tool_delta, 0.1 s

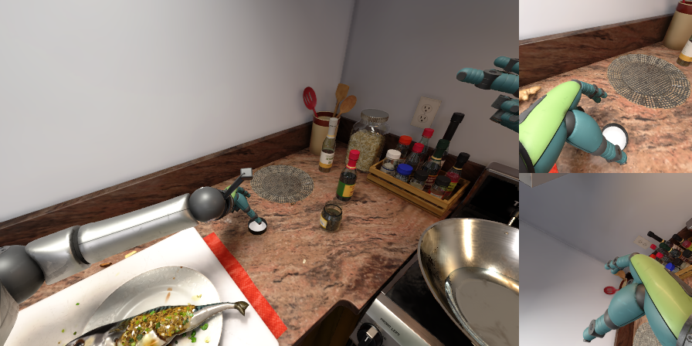R 295 62 324, -55 -17 81, 82 4 57, 96, tips 15 -12 123, 24 105 124, 6 106 125, -10 40 67, -21 39 60. L -25 469 509, 57 79 23, 36 1 -93, 94, tips 15 8 124, 24 -101 125, 7 -101 126, -10 -40 67, -22 -39 60. Camera 1470, 0 56 83, 100 0 0

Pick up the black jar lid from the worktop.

R500500500500500500500t500500500i500500500m499500500r500500500l501500500 L500504519503485499499t500500500i500501500m500500500r500500499l500500500
